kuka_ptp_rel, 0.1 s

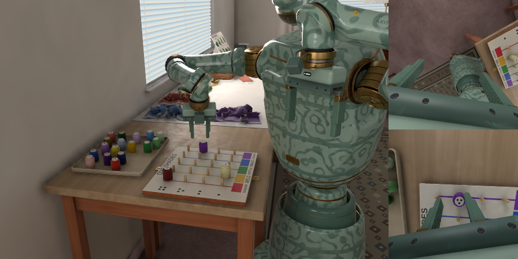R joints 100 50 -90 132 -138 133 -25, 377 -236 84, -15 -25 -95, -85 52 0, 42. L joints 149 62 -104 123 163 -125 105, 405 271 276, 0 0 -100, 0 -100 0, 110. Torso joints 188. Base. Camera 968 746 524, -47 -81 -35, -86 51 -3

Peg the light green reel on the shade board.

R: PTP_REL {A1 0.73, A2 3.08, A3 -0.13, A4 -1.66, A5 0.19, A6 -1.83, A7 -3.77}
L: PTP_REL {A1 0.03, A2 -0.04, A3 0.01, A4 0.02, A5 0.03, A6 0.01, A7 0.05}
